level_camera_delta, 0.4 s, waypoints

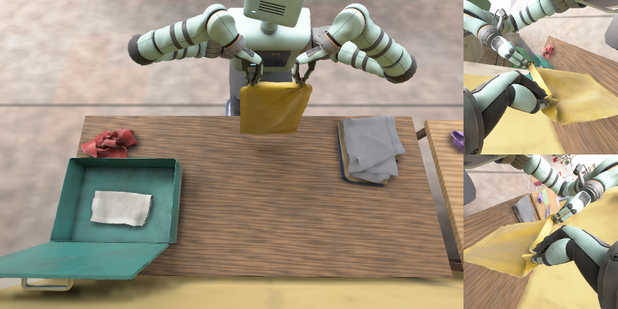R 55 688 497, -1 91 -42, 100 0 -2, 1, tips 12 32 106, 18 46 106, 3 45 107. L 220 688 495, 0 90 -43, 100 0 2, 0, tips 12 -34 104, 18 -44 105, 4 -44 106. Base. Camera 1135, -1 94 33, 100 1 0

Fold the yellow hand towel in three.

R498538493500500500499t506538478i498476486m502483491 L501539494500501500500t505468481i498520488m500515492 B500500500
